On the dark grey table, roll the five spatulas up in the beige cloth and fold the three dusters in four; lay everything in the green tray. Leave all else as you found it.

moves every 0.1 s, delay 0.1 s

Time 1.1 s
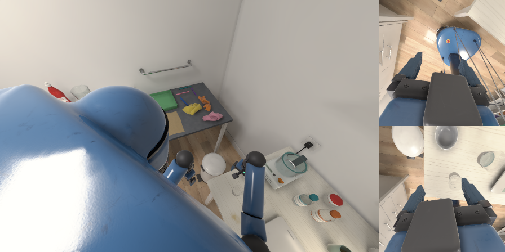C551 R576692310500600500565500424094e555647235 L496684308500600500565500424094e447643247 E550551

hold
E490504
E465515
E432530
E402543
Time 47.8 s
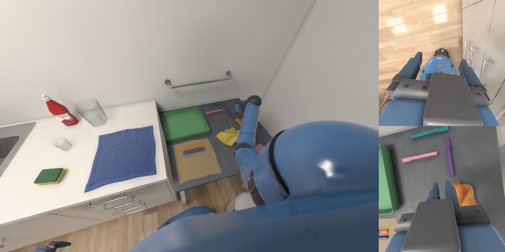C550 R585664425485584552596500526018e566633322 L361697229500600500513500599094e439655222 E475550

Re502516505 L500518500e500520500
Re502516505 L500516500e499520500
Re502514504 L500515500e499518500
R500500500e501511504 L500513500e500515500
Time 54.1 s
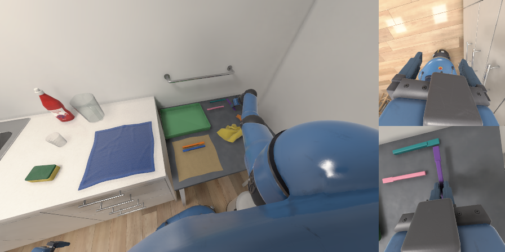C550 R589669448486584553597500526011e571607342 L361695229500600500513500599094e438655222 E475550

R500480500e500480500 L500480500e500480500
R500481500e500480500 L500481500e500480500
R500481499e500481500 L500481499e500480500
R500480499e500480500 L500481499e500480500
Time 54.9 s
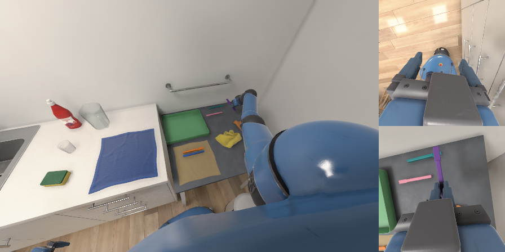C550 R589670448486584553597500526011e571606343 L361696229500600500513500599094e438655222 E475550

hold
hold
R500499500
R499499498
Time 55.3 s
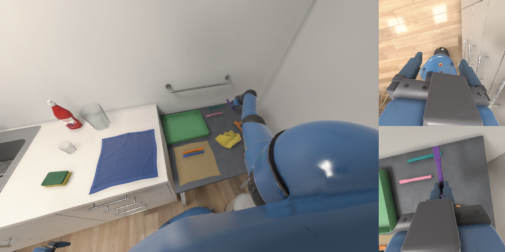C550 R589671447486584552597500526011e571606342 L361696229500600500513500599094e439655222 E475550

R495499490500498500500
R491500480500495500500
R487500469500493500500
R484499462500491500500
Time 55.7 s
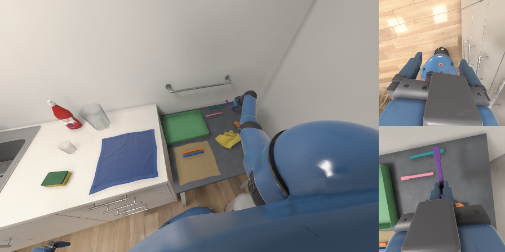C550 R587670443484584552596500529011e570615337 L361696229500600500513500599094e439655222 E475550

R482499458500490500500
R481499456500490501500
R480500456500489501500
R481500456500489500500
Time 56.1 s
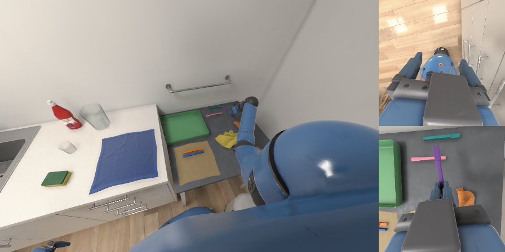C550 R579670425477584550591500542011e565633322 L361696229500600500513500599094e439655222 E475550

R480500456500489500500
R479501458500488501500
R477505464499486501500
R474508470499484500500
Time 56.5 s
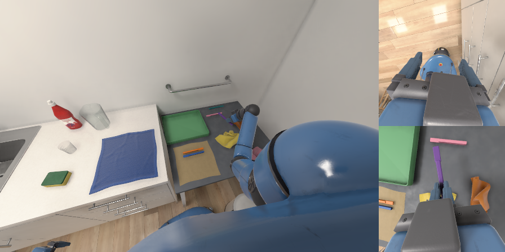C550 R571670406469584545582499557011e561643308 L361696229500600500513500599094e439655222 E475550

R473510474500483500500
R473510474500483501500
R473510473500483501500
R473510473500483500500
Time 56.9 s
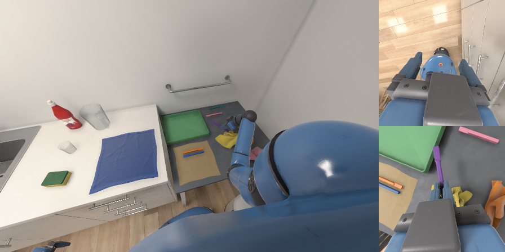C550 R559674393459584536566500575011e557648300 L361696229500600500513500599094e439655222 E475550

R473510473499483500500
R473509473499483500500
R474509472500483500500
R474509472500483500500
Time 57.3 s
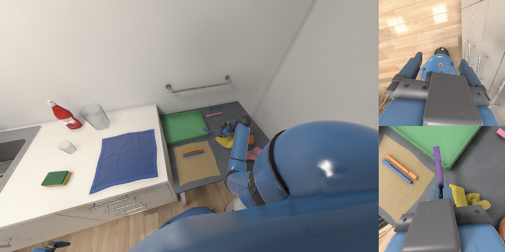C550 R547679382451584524544500590011e553651294 L361696229500600500513500599094e439655222 E475550

R474510473500483501500
R475510474500483501500
R475511474500483500500
R475511475500483500500
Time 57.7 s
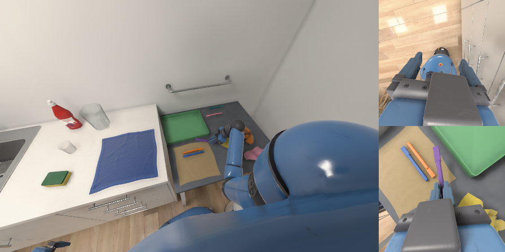C550 R536683370446584511519499598011e550653287 L361696229500600500513500599094e439655222 E475550

R476512475499484500500
R477512475499484500500
R477512474500483500500
R477512476500483500500
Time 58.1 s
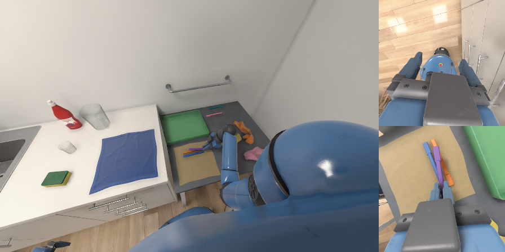C550 R525689358446584497494500600011e547654282 L361696229500600500513500599094e439655222 E475550

R483515483500488500500
R491518490500493501500
R497512496
R499504499500499500500
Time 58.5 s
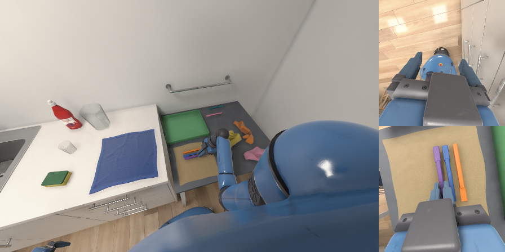C550 R517695351447584487475500597011e545654279 L361696229500600500513500599094e439655222 E475550

R500500500
hold
hold
hold
R500500500500500500507
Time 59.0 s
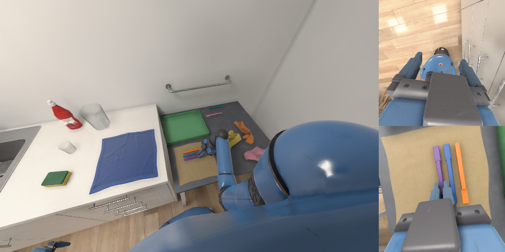C550 R517696350447584486474500597011e545654279 L361696229500600500513500599094e439655222 E475550

hold
hold
hold
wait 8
R502490500501500497500
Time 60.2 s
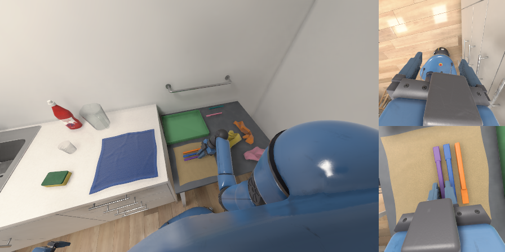C550 R517696350447584486474500597018e545654279 L361696229500600500513500599094e439655222 E475550

R504482501501501495500
R502486501
R500495500500500499500
hold
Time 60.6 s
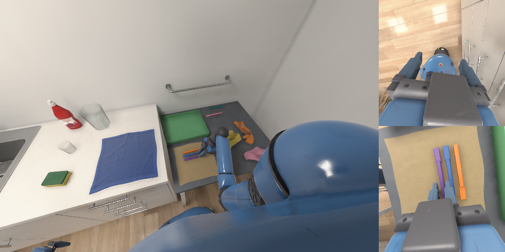C550 R518691351451586487475500597018e545654279 L361696229500600500513500599094e439655222 E475550

hold
R499500501501500498540
R496500502502500495540
R493500504502500492540
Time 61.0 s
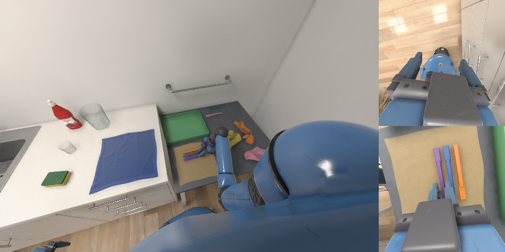C550 R518691351453587488475500597018e545654279 L361696229500600500513500599094e439655222 E475550

R493501505502500490540
R492501505503500490540
R492500505503500490540
R492500505503500489534
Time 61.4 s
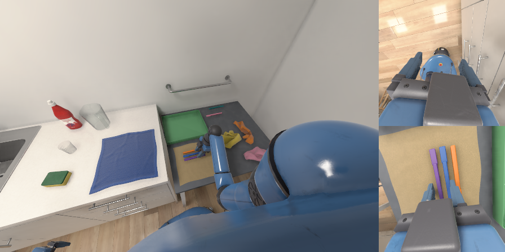C550 R515692353465593491475500597047e543654280 L361696229500600500513500599094e439655222 E475550

R492500504503500489500
R492500504503500489500
R492500505503499490500
R495503503502500491500
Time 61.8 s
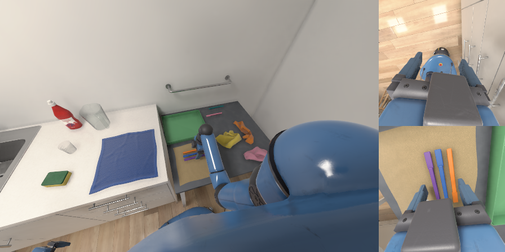C550 R511692355481598495475500597081e541654282 L361696229500600500513500599094e439655222 E475550

R499508501502500491500
R500511500
R500511499
R501509499
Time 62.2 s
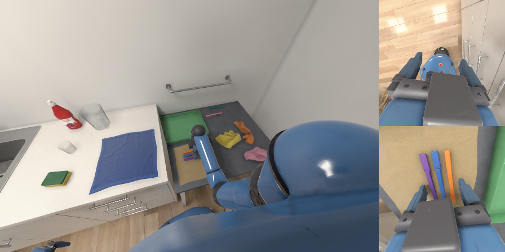C550 R510695356493600498474500597081e539654283 L361696229500600500513500599094e439655222 E475550

R500506500
hold
hold
R500500500
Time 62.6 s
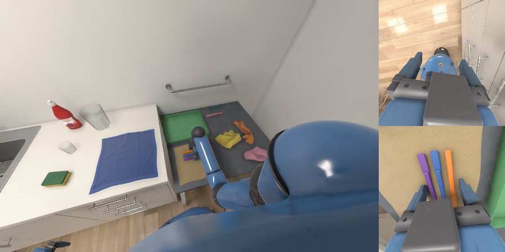C550 R510698355493600498474500597081e539654282 L361696229500600500513500599094e439655222 E475550

hold
R501500500500500500497
hold
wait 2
R500499500500500500497
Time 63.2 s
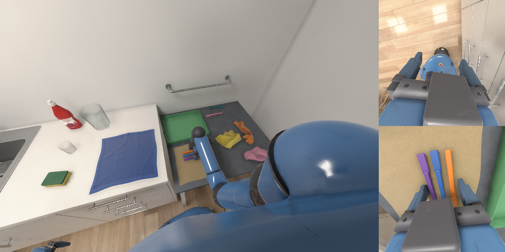C550 R510698355493600498474500597078e539654282 L361696229500600500513500599094e439655222 E475550

hold
R500500500500500500497
hold
R500500500500500500497
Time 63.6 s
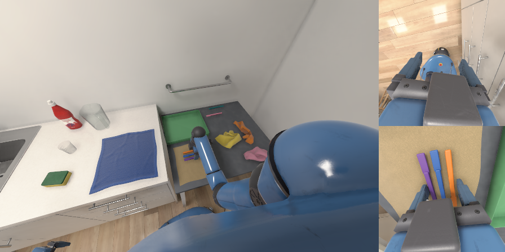C550 R510698356493600498474500597072e539654282 L361696229500600500513500599094e439655222 E475550

hold
R500500500500500500497
hold
R500499500500500500497
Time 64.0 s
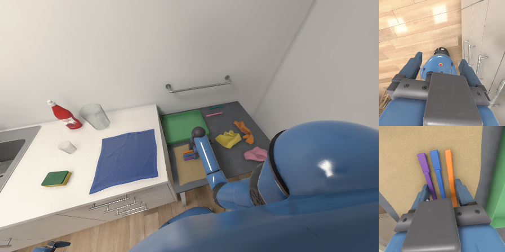C550 R510698356493600498474500597066e539654282 L361696229500600500513500599094e439655222 E475550

hold
R500500500500500500497
hold
R500500499500500500497
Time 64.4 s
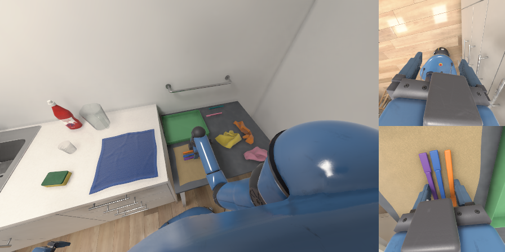C550 R510698356493600498474500597060e539654282 L361696229500600500513500599094e439655222 E475550

hold
R500500500500500500497
hold
R500499500500500500497
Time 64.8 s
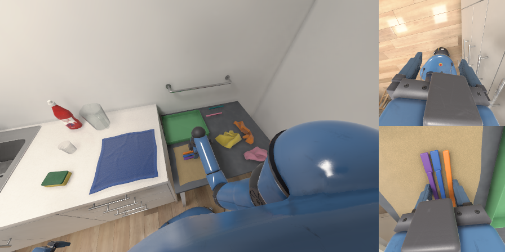C550 R510698355493600498474500597054e539654282 L361696229500600500513500599094e439655222 E475550

hold
R500500500500500500497
hold
R500500500500500500497
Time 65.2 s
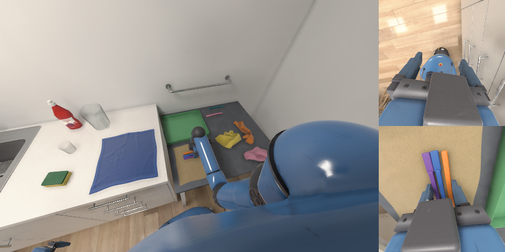C550 R510698355493600498474500597048e539654282 L361696229500600500513500599094e439655222 E475550

hold
R500499500500500500497
hold
R500500500500500500497
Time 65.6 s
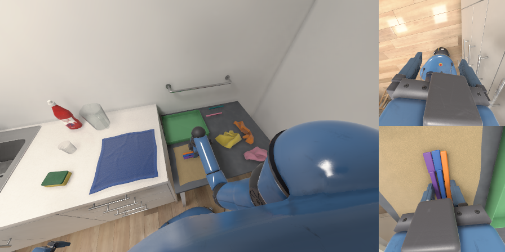C550 R510698355493600498474500597042e539654282 L361696229500600500513500599094e439655222 E475550

hold
hold
hold
hold
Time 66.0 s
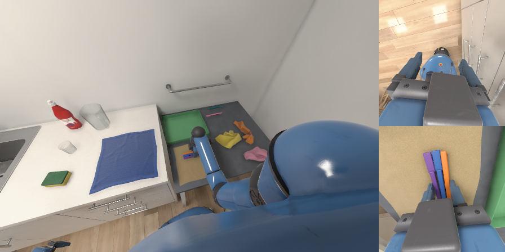C550 R510698356493600498474500597040e539654282 L361696229500600500513500599094e439655222 E475550

hold
hold
hold
hold
hold
R500500500500500500510
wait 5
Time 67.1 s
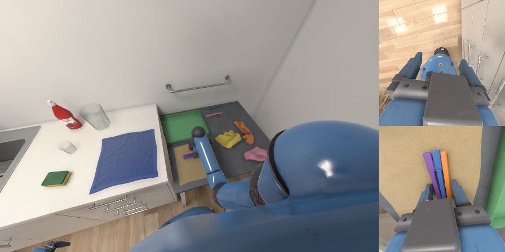C550 R510698355493600498474500597050e539654282 L361696229500600500513500599094e439655222 E475550

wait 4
R500489501501500500495
R500479503501501500500
R504476508500505501500
R509478513500510502495
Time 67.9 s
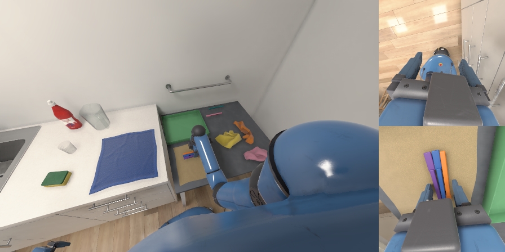C550 R510693356493600499475499597046e539653283 L361696229500600500513500599094e439655222 E475550

R512482518500513503500
R514487520500515504495
R516489520500516504500
R516489519500516503495
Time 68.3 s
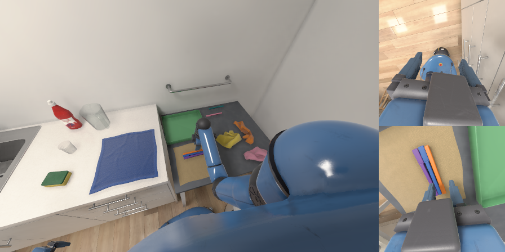C550 R515685363488599501493498600036e539652289 L361696229500600500513500599094e439655222 E475550

R515489520501516503500
R515490520501516504500
R516489520501516504500
R516489520501516504500
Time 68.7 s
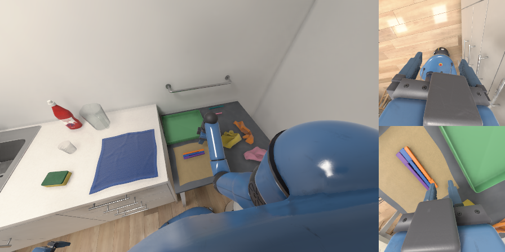C550 R521681372483598505518498598031e541651295 L361696229500600500513500599094e439655222 E475550

R515489520500516504500
R515490521500516504500
R516492526502516503500
R517495530503516502500
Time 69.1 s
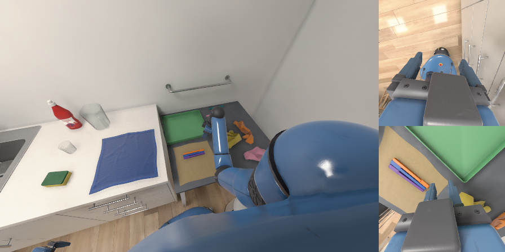C550 R528676381479597510542500591031e543648301 L361696229500600500513500599094e439655222 E475550

R517497533503516502500
R517498535503516502500
R517498535503516501500
R517498534503516501500
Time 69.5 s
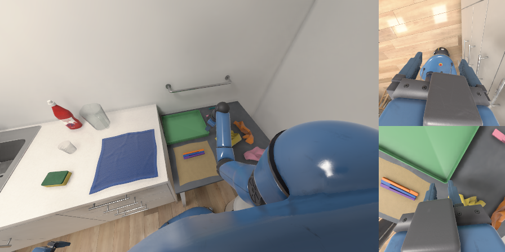C550 R536675396479596519563498578031e546645309 L361696229500600500513500599094e439655222 E475550

R517498534503516502500
R518498535503517502500
R518498535503517501500
R518498535503516501500
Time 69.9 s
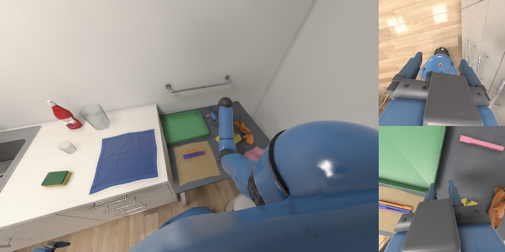C550 R544674411483595527581498559031e548639318 L361696229500600500513500599094e439655222 E475550

R518498535503516502500
R518498534503516502500
R518498534503516501500
R518497535503516501500
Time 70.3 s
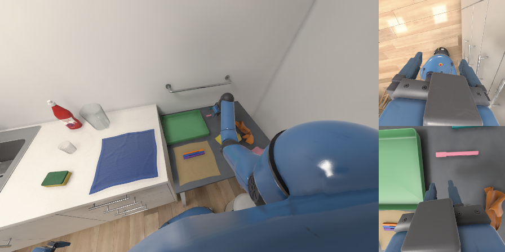C550 R552673427488593535593498537031e551631328 L361696229500600500513500599094e439655222 E475550

R517497534503516501500
R517498533503516501500
R514499527503513501500
R510498519502509501500
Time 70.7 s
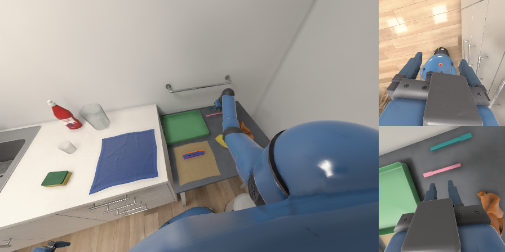C550 R560673442495591540599499513031e553619339 L361696229500600500513500599094e439655222 E475550

R505499509501505500500
hold
hold
R500499500
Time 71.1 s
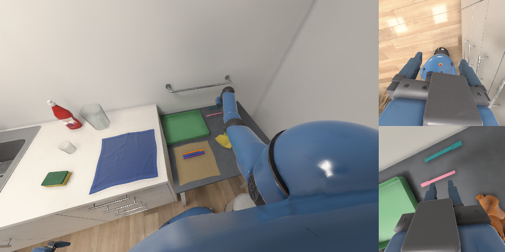C550 R562672447499591542600499505031e554612343 L361696229500600500513500599094e439655222 E475550

hold
L500500500
L500502500
Re500505500 L500504500e500504500
L500505500e500507500
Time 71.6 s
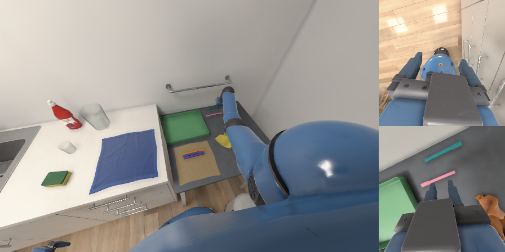C550 R562672447499591542600499505031e554612343 L361696229500600500513500599094e439655222 E475550

Re500509499 L500506500e500508500
Re500509500 L500508500e500508500
R500499500e500510500 L500509500e500510500
R500499500e500511500 L500510499e500511500
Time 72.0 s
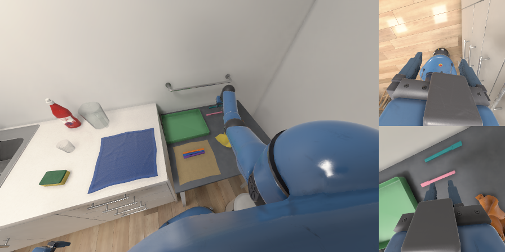C550 R562669447499591542600499505031e554613343 L361696229500600500513500599094e439655222 E475550

Re500512500 L500512499e500512500
Re500513500 L500514500e500514500
Re501514501 L500515500e500515500
Re501515501 L500515500e500516500
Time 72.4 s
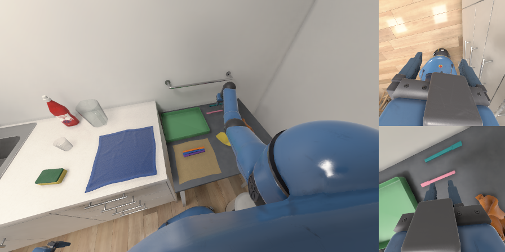C550 R562663447499591542600499505031e554613343 L361696229500600500513500599094e439655222 E475550

Re501515501 L500516500e500517500
R500499500e501516502 L500517500e500518500
Re501516502 L500519500e500519500
Re501516503 L500519500e500520500
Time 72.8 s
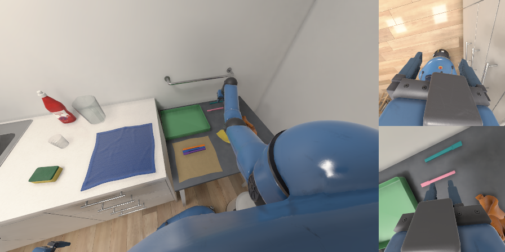C550 R562656447499591542600499505031e554612343 L361696229500600500513500599094e439655222 E475550

Re501515503 L500520500e500520500
Re501515503 L500521500e500520500
Re501514503 L500521500e501520500
Re501514503 L501522500e501520500
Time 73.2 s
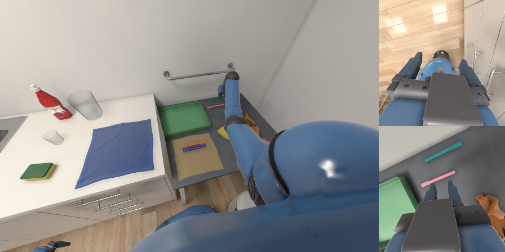C550 R562647447499591542600499505031e554610344 L361696229500600500513500599094e439655222 E475550

Re501513504 L500522500e501520500
Re501513504 L500522500e500520500
Re501513504 L500521499e500520500
Re501513504 L500521499e500520500
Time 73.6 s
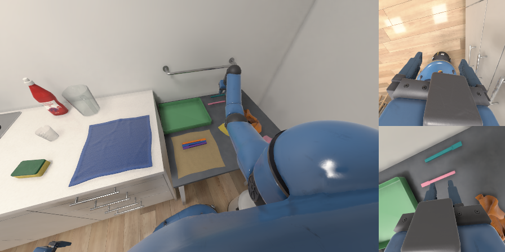C550 R562638447499591542600499505031e554607346 L361697229500600500513500599094e439655222 E475550

Re501512504 L500520500e500520500
Re501511504 L500520500e500520500
Re501511504 L500520500e500520500
Re501511504 L500520500e500520500
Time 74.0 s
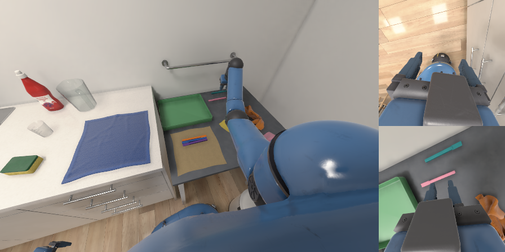C550 R562629447499591542600499505031e554604348 L361698229500600500513500599094e439655222 E475550

Re501510504 L500519500e500520500
Re501510504 L500519500e500520500
Re501510504 L500519500e500520500
R500500500e501510504 L500520500e500520500
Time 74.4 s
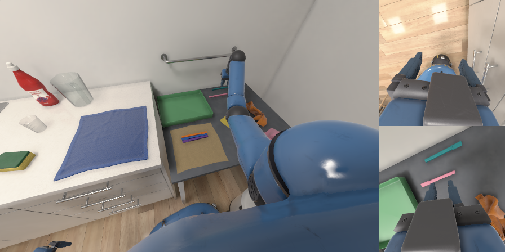C550 R562620447499591542600499505031e555599350 L361698229500600500513500599094e439655222 E475550

Re501509504 L500519500e500520500
Re501509504 L500518500e500520500
Re501508504 L500516500e499520500
R500500500e501508504 L500515500e499520500
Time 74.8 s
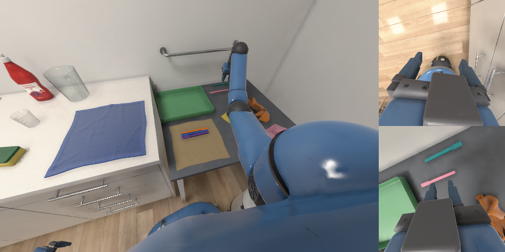C550 R562611447499591542600499505031e555594352 L361697229500600500513500599094e439655222 E475550

Re501507503 L500515500e499518500
Re501506503 L500514500e500514500
Re501504502 L500512500e500512500
Re501504502 L500511499e500511500
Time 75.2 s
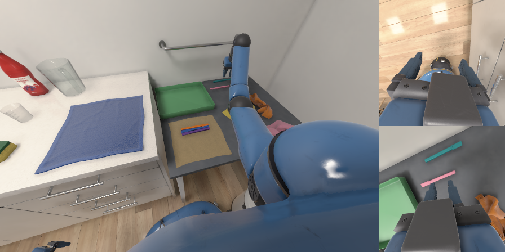C550 R562603447499591542600499505031e555589353 L361696229500600500513500599094e439655222 E475550

Re501504501 L500509499e500509500
R500500500e501503501 L500507500e500507500
Re501503501 L500506500e500506500
L500506500e500505500
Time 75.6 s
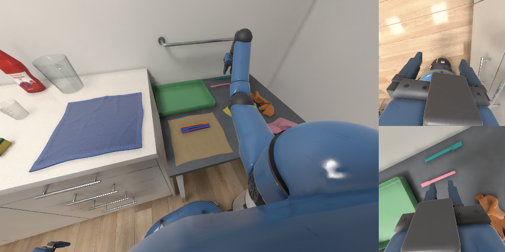C550 R562599447499591542600499505031e555586354 L361696228500600500513500599094e439655222 E475550

L500504500e500504500
L500502500
hold
hold
